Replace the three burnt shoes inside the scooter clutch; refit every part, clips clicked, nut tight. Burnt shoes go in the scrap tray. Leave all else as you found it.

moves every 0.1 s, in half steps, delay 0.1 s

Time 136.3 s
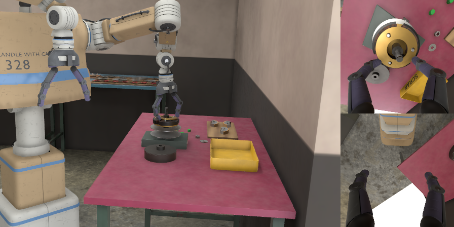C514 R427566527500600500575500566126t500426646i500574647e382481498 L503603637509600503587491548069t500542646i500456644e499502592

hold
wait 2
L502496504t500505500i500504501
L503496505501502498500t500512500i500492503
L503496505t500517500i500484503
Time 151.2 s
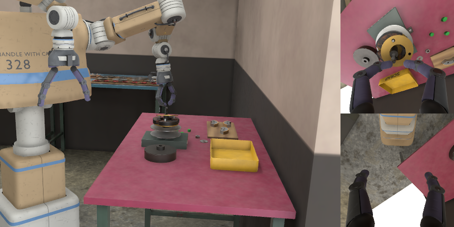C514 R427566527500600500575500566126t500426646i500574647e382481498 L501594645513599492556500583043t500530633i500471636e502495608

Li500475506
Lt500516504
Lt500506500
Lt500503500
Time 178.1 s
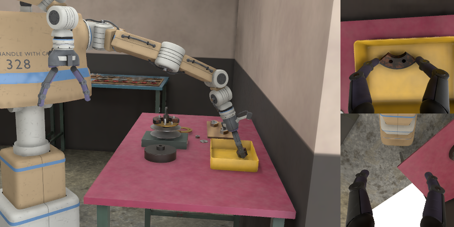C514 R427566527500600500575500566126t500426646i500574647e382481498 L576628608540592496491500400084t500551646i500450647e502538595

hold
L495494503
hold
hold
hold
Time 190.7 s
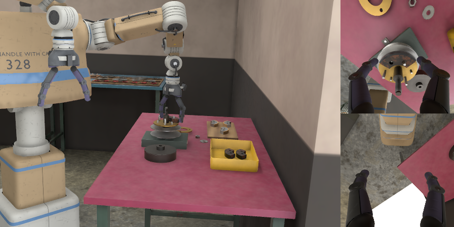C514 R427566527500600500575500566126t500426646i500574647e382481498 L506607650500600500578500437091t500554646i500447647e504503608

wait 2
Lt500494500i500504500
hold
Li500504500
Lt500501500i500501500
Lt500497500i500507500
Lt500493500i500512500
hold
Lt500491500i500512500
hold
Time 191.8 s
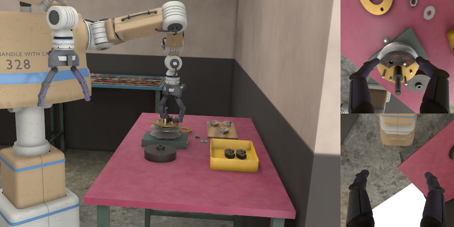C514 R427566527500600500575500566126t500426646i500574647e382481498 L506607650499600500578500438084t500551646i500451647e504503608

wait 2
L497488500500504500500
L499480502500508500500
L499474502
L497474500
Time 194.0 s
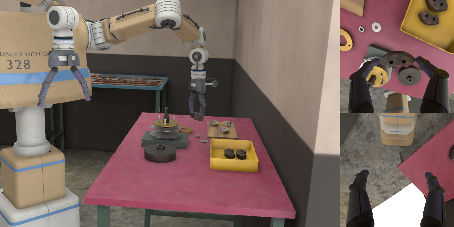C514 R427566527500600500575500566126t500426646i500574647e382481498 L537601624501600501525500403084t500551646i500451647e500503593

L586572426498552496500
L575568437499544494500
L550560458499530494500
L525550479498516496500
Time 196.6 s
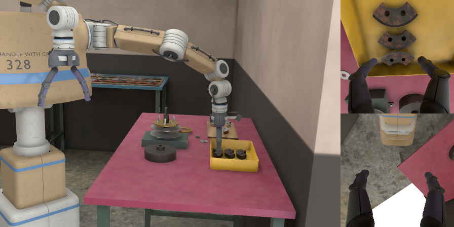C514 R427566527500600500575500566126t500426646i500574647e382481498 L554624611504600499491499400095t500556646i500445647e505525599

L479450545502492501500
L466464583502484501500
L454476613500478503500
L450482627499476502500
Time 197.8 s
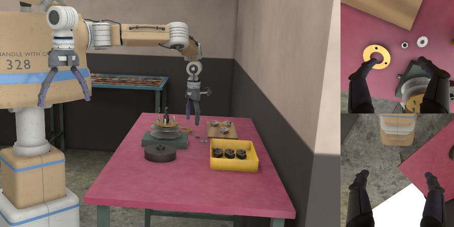C514 R427566527500600500575500566126t500426646i500574647e382481498 L528616680500600500536500407095t500556646i500445647e506521637

L458508605501482498500
L467510579500484500500
L480508546500490500500
L490502518
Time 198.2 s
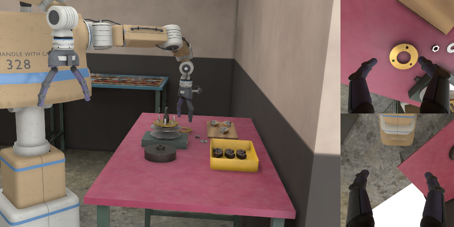C514 R427566527500600500575500566126t500426646i500574647e381482498 L521618697500600499546499411095t500556646i500445647e501523653

hold
hold
hold
L497498500
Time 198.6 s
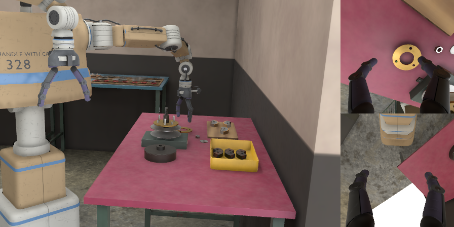C514 R427566527500600500575500566126t500426646i500574647e382482498 L521618697500600500546500411095t500556646i500445647e501524653

hold
L497498497
hold
hold
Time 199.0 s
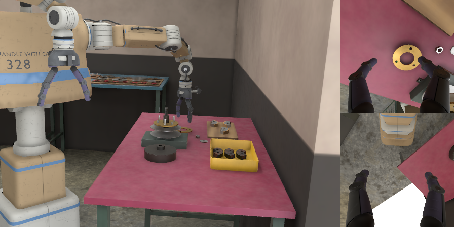C514 R427566527500600500575500566126t500426646i500574647e382482498 L521619697500600500546500411095t500556646i500445647e501524653

hold
hold
B497502498
B493504494
B487507490
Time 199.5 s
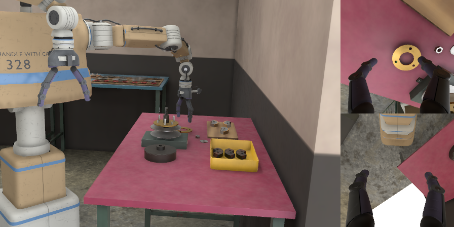C514 R426566528500600500576500565126t500426646i500574647e381482499 L522619697500600500545500411095t500556646i500445647e501524654

B481510486
B476514482
B472517478
B467520474
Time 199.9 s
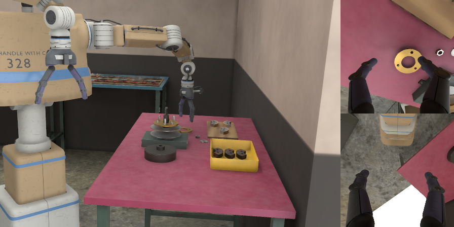C514 R421566536500600500579500561126t500426646i500574647e375481510 L525619701500600500541500409095t500556646i500445647e502524659

B462523470
B458525467
B455527465
L497496500 B451529462
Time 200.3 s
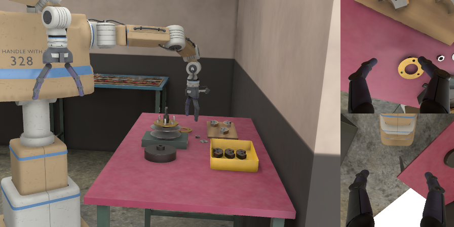C514 R413566555500600500585500553126t500426646i500574647e365481530 L534619707500600500531500405095t500556646i500445647e506524666

B449530461
B448531459
B447532459
B445534457
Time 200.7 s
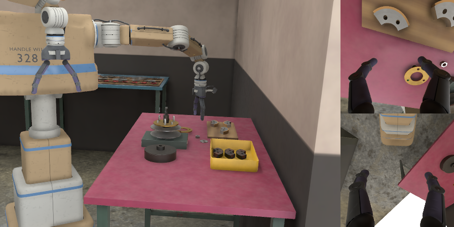C514 R406566576500600500591500542126t500426646i500574647e355482557 L544619713500600500519500402095t500556646i500445647e512524676

B446533458
B445534456
B446533457
B448532459
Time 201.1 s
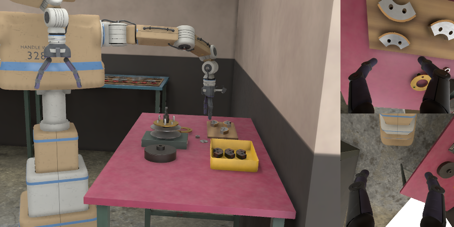C514 R401566599500600500595500530126t500426646i500574647e349482587 L556619718500600500507500400095t500556646i500445647e519524685

B451530461
B451530462
B455527465
B459525468
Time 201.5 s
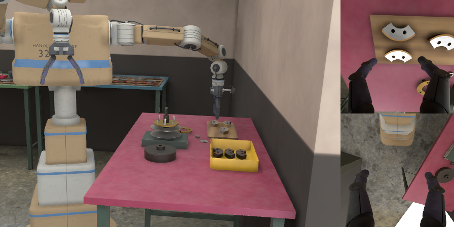C514 R400566619500600500598500520126t500426646i500574647e346482613 L566619720500600500496500400095t500556646i500445647e526524692

B463522471
B467519474
B471517477
B476514482
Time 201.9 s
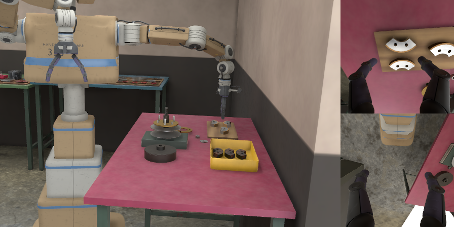C514 R400566633500600500599500513126t500426646i500574647e346482631 L573619721500600500489500401095t500556646i500445647e531524696

B481511486
B487507490
B492504494
hold
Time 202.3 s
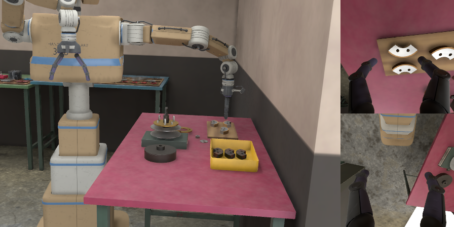C514 R400566638500600500599500510126t500426646i500574647e346482639 L576619722500600500486500401095t500556646i500445647e534524698

hold
hold
hold
hold
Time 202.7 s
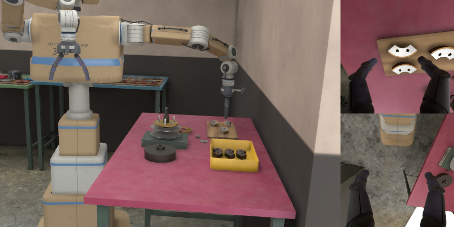C514 R400566637500600500599500510126t500426646i500574647e347482640 L576619722500600500486500401095t500556646i500445647e534524698

hold
hold
hold
L502506491
L505518481500502500500
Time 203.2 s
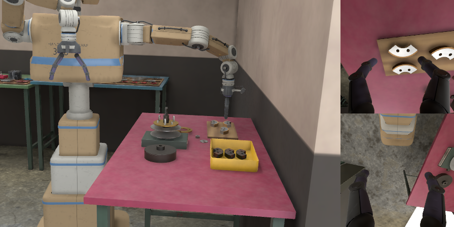C514 R400566638500600500599500510126t500426646i500574647e346482640 L576619722500600500486500401095t500556646i500445647e534524698

L506528479500504500500
L506532484t500497500
L502532491t500494500i500505500
L500528497t500498500i500502499
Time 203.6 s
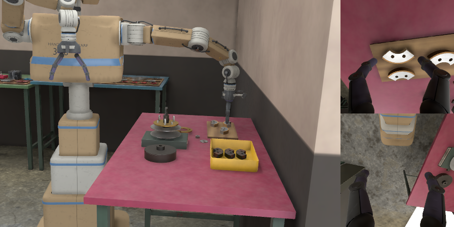C514 R400566638500600500599500510126t500426646i500574647e346482640 L578627718499600500485500401092t500553646i500445647e534527701

L497516500t500497500i500503500
Lt500502500i500499500
hold
hold
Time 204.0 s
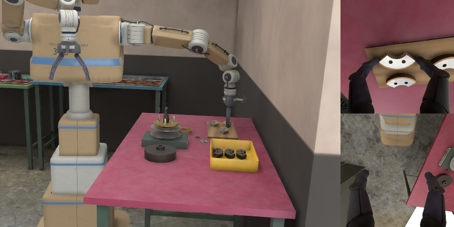C514 R400566637500600500599500510126t500426646i500574647e346482640 L578629718500600500485500401091t500554646i500447647e534528702

hold
hold
L495496503500502500500
hold
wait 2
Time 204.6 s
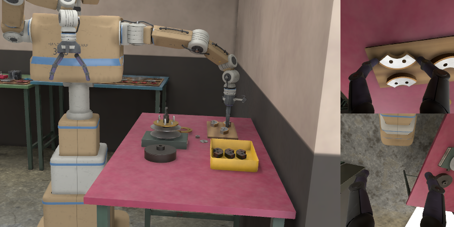C514 R400566638500600500599500510126t500426646i500574647e346482640 L578629718499600500484500401089t500553646i500447647e534528702

hold
hold
L497494500
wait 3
Lt500494500i500504500
hold
Li500504500
Lt500501500i500502500
Lt500497500i500508500
Lt500493500i500512500
Li500511500
Lt500491500i500512500
hold
hold
Lt500496500i500506500
L496494502t500501500i500501500
Lt500503500i500498500
Lt500503500i500497500
hold
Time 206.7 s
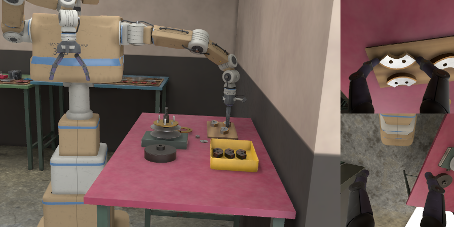C514 R400566638500600500599500510126t500426646i500574647e346482640 L578629718499600500484500401090t500554646i500447647e534528701

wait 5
Li500499500
L493496502
hold
L496496502498498499500
L497496500
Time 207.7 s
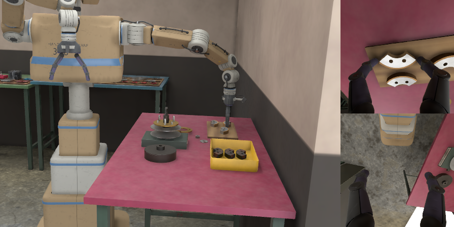C514 R400566638500600500599500510126t500426646i500574647e346482640 L577629718499600500484500401091t500554646i500447647e534528701

hold
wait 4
Lt500495500i500505500
hold
hold
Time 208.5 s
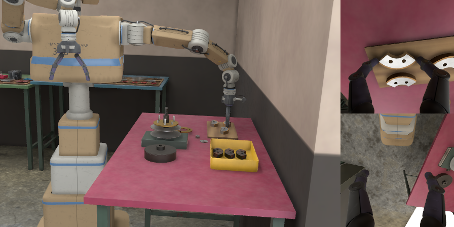C514 R400566638500600500599500510126t500426646i500574647e346482640 L577629718500600500485500401086t500552646i500449647e534528701

Lt500500501i500502500
Lt500496500i500508500
Lt500493500i500512500
hold
Lt500492500i500512500
hold
Li500512500
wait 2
Le499488507
Le503480513
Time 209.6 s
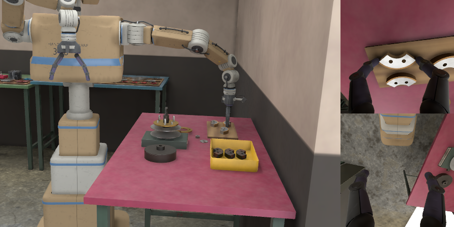C514 R400566638500600500599500510126t500426646i500574647e346482640 L577629718500600500485500401084t500551646i500450647e534527702

L496494502e504482514
Le501486511
L499494502501500498500e501482511
Le503482513
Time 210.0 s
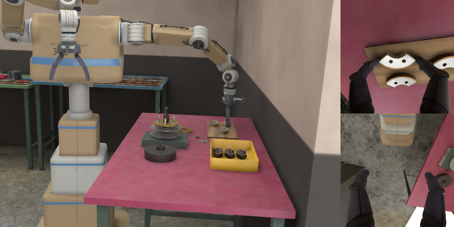C514 R400566638500600500599500510126t500426646i500574647e346482640 L578629718500600500485500401084t500551646i500450647e534523704

L496486502
L496466502
L488448493
L466438475e489450450
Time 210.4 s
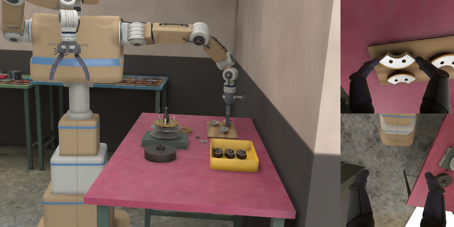C514 R400566638500600500599500510126t500426646i500574647e346482640 L577624717500600500485500401084t500551646i500450647e534518701

L442436455
L420436434
L406440423500502503500
L399444418500502503500
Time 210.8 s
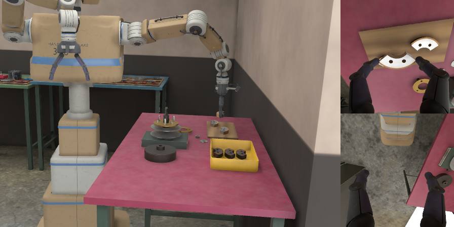C514 R400566637500600500599500510126t500426646i500574647e346482640 L562612705501600500484500401084t500551646i500450647e527504682

L398448416e430440412
L399452418e423442424
L396452415e413446429
L396452415500502503500e403448436
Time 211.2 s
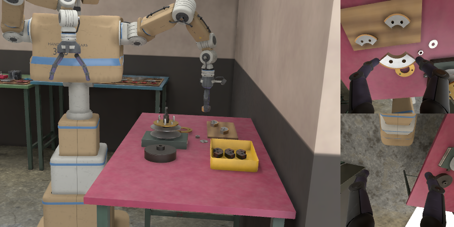C514 R400566638500600500599500510126t500426646i500574647e347481640 L540600685501600500484500401084t500551646i500450647e510491664

L396454415
L396458415
L395458414
L396462415500502503500
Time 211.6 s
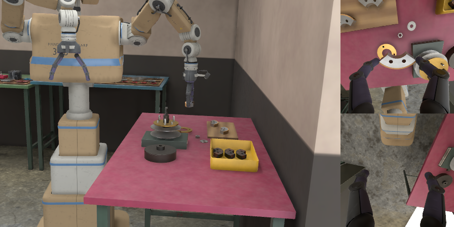C514 R400566637500600500599500510126t500426646i500574647e347481640 L519592667501600500483500401084t500551646i500451647e486482654

L395464414e378472485
L396468415
L401476419
L413492429
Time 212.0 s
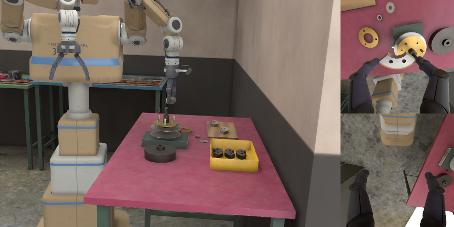C514 R400566638500600500599500510126t500426646i500574647e347481640 L498587649501600501482501402084t500551646i500451647e459478651

L435512447
L469532475
L489546494
L499548502
